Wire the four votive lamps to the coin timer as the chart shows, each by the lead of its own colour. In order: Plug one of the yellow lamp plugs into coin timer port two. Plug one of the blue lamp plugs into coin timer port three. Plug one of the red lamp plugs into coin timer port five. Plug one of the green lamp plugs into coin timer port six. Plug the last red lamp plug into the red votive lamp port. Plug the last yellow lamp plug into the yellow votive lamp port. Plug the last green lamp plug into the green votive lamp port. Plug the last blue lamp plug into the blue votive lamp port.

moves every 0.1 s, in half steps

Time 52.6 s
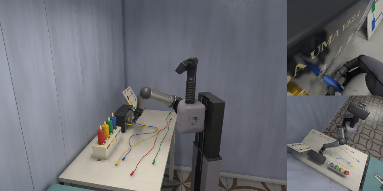C519 R472714689449582475509534594002t515528590i515548592m505537553r491536546e505622622

Rt504518490i504483488r500500501
R492496497499504498500t504522487i505480485
R491496496498510496500
R488496495497516495500
R487496496498520492500r500500499
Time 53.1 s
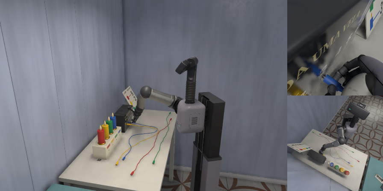C519 R471714688449583477513534593001t514529589i515548591m505537553r491536547e506620624

R484496495498522492500
R480494497500518496500
R479494498
R477496498
R478498496
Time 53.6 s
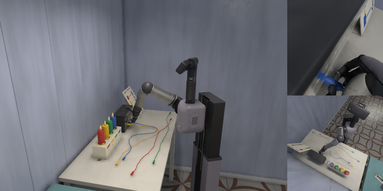C519 R470714689450585481525534591001t513530589i515548592m505537553r491536546e508614629

R479496495500500500500
R479496495
hold
R479496495
hold
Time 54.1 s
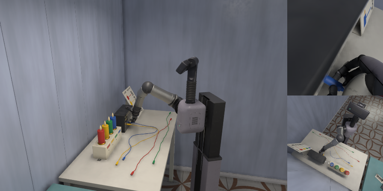C519 R469714689450585482525535590000t512530589i515549592m505537553r491536546e508614630

hold
hold
R492496497t504515492i504482489
R500496500500500500500t501505498i501493497
R502496499t500499500i500501500
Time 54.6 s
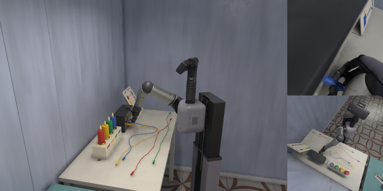C519 R470713689450585482525535590001t511530589i515549592m505537553r491536546e508613630

Rt501498500i500501500
Rt501496500i500502499
R504494498t500496500i500503499
R518476504t501494501i500505499m500499504r500499504
R535456511502504499500t501496501i499505499m500499506
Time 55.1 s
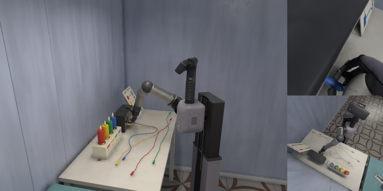C519 R470713689450585481526535590008t512525589i515554592m505537554r491536547e509612630

R562448520503518496500t502496501i499505500m500499506r500500505
R587452525505534493500i499503500m500500505r500499505
R611462533506550490500i500501500m500500504
R625472537507562487500r500499503
R633484540509570486500r500499502
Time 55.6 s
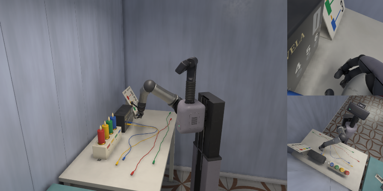C519 R487704695451587495547531583013t514521590i514558592m505536562r491534554e512610622

R636492542510572484500e473576442
R636500542510574484500t500499500
R636504542510574484500
R636506542510574484500
R637508544510574484500
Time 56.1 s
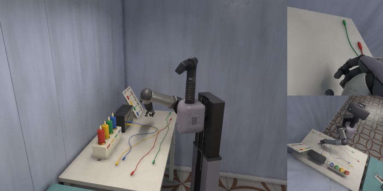C519 R514704704466591522584520550014t514521590i514558592m505536562r491533555e506624616

R636510545511574486500
R635514543511574486500e462584558
R633520544512574485500
R633528544510572484500
R631538545510570484500
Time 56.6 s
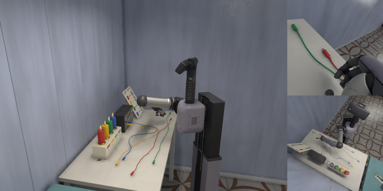C519 R542708714492592539600508503014t514521590i514558592m505536562r491533555e499640628

R626544543508568485500
R607542537507558487500
R583534527506546490500
R553522516
R528510506503514496500
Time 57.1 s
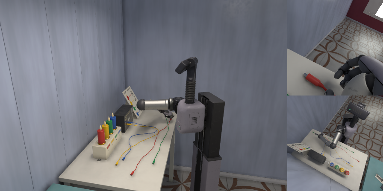C519 R563716721515589542594500466014t514521590i514558592m505536562r491533555e498654647

hold
hold
hold
hold
R506514517500498500500
R512528532500496500500
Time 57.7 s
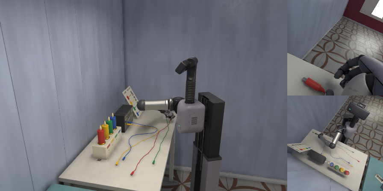C519 R564716722517589542593500464014t514521590i514558592m505536562r491533555e499656649

R516536535
R512536528501496502500t501504500i501496500
R507530514t501505500i501495500e507522519
R503526505
R503518501i500495500
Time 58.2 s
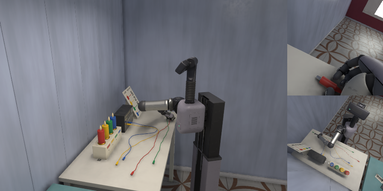C519 R566724727515589543594500466008t514525590i515554592m505536562r491533555e501660655

Ri500495500
Rt500501500i500495500
R499500498t500502500i501495500
Rt500503500i501495500
Rt500503498i501496498
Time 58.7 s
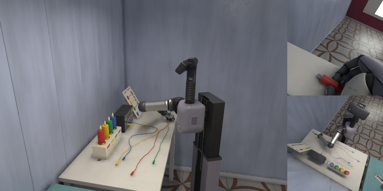C519 R566725727515589543594500466004t515526590i515549592m505536562r491533555e501661655

Rt501511494i502489493m500500498r500501498
Rt502519489i504483487m500500497r500500497
R502486499500496500500t501514493i502488492
R505460497498490501500t501510496i502491495m500500497r500500498
R494438496497480504500t501507498i501493498m500500497r500500498
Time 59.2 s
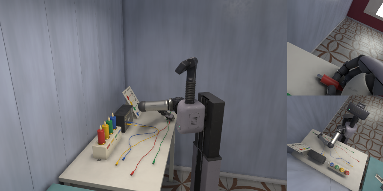C519 R566723728514589543595500468001t514528590i517547591m505536559r491534552e500660655

R473430496496470506500r500500498
R436438497496456509500i497494497m500500497r500500498
R398456498492444511500t502507497r500500498
R369470500490434512500m500500497r500501498e495428442
R356480500491430514500r500501498e500428444
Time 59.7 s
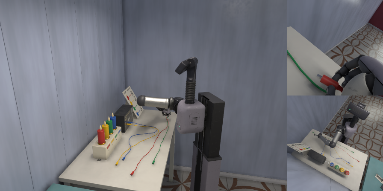C519 R555713727498591541600505493002t514527590i515548592m506536555r491534550e498645647

R356484495491428514500t501506497m500501498
R361488488491428514500
R374488477489426514500r500501499
R384492467490426516500
R400494459490428516500
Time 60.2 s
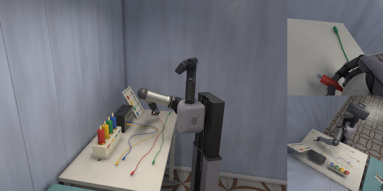C519 R524711725470592525588516545003t515527590i515547592m506537553r491535547e502626641

R414496454491432514500
R423496452490436512500
R421498446490434512500
R413500439491432514500
R403502429491436514500
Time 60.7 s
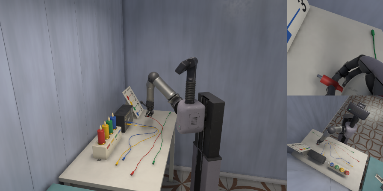C519 R507711714456590501557527578003t515527590i515547592m506537553r491536547e524600661

R397506427494442514500
R407514446495452512500
R427520472496462509500
R457516495496476506500t502507497
R480508501t502506498i501494497r500501499
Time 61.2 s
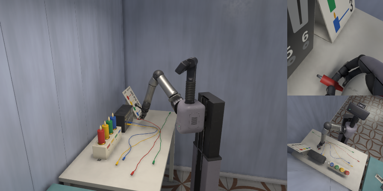C519 R490714705452586482527533590003t515527590i515547592m506537553r491536547e531601672

hold
hold
hold
R497500499
R482500505499498503500
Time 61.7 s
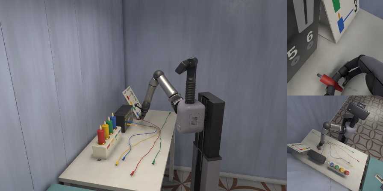C519 R489714705452586481525534591003t516527590i515547592m506537553r491537546e532602674

R465500507501498506500
R454500510502496508500
R449500510502498508500
R460500509
R471498504
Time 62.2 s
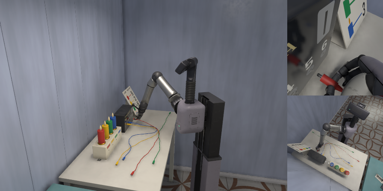C519 R481714707449584481522534591003t516527590i515547592m506537553r491537546e529605674

R480498501501498502500
R483496502
R486498503
R486498503
hold
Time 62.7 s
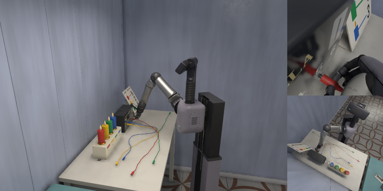C519 R477714708448583481521534592003t515527590i515547592m506537553r491537546e526606672

Rt501509496i502492495
Rt501510496i502491495
Rt501511495i502490494
Rt502512494i502488492
Rt503514493i502487491
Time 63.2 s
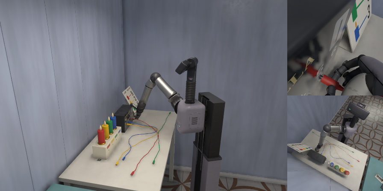C519 R477714708448583481521534592002t514528590i516547591m506537553r491537546e525606672

R494498496500502500500t503519489i503482486
R493498495t504521488i505481486
R491498496499506498500
R487498496501506497500
R485498497501508497500
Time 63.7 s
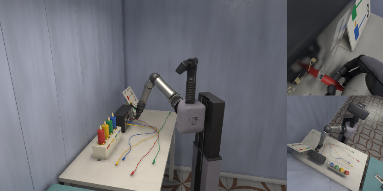C519 R477714708448584482524535591001t515528590i516547591m506537553r491537546e523606669

R483496497501510497500
R482496496499508498500
R482498496
R482498496
R480498497500500500500
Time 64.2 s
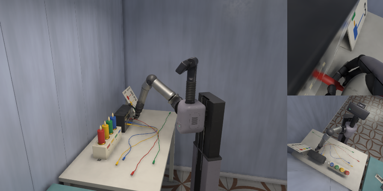C519 R475714708449584484529534589001t514529589i515548591m506537553r491537546e517608660

R478496496
hold
R478496496t504520488i505480485
hold
hold
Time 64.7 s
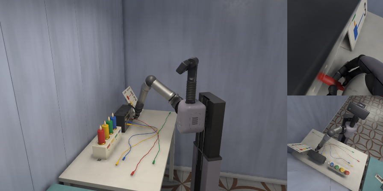C519 R475714708449584484529535589000t513530589i515548591m506537553r491537546e515609657

R479498495
hold
hold
R492498497t503510495i502488494
R501498497500500500500t501500500i500499500
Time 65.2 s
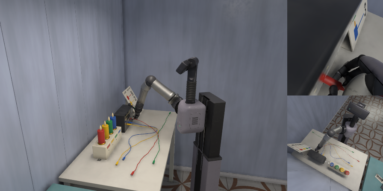C519 R475714708449584484529535589000t512530589i516549591m506537553r491537546e515609658

R502498499t500498500i499501500
R502496499t500497500i498502499
Rt500496500i499502499
R504492498t501494501i500505499m500499502r500499502
R518476504t502496501i500505500m500500505r500498505
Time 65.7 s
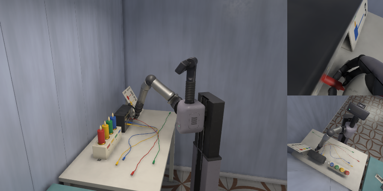C519 R474713708449584484529535589007t512525589i515553591m506537553r491536547e516608659

R533458512502504499500t502496501i499506500m500499506r500498506
R557450525503516496500m500499506r500498506
R577452537504530494500t501498501i499502500m500500505r500499504
R600462550506546490500r500500503
R617470561507560487500r500500502
